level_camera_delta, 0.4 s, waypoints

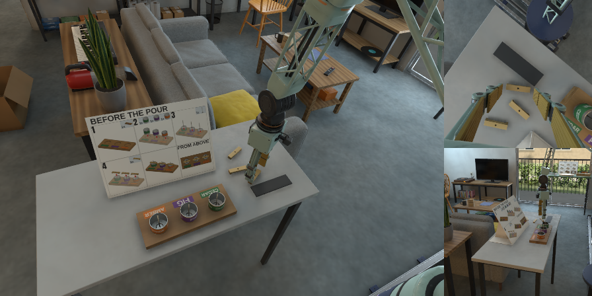R 205 817 651, 0 100 0, -57 0 -82, 90. Base. Camera 872, 6 73 68, 100 -8 0

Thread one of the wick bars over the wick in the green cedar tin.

R502525500500500500500 B500500500
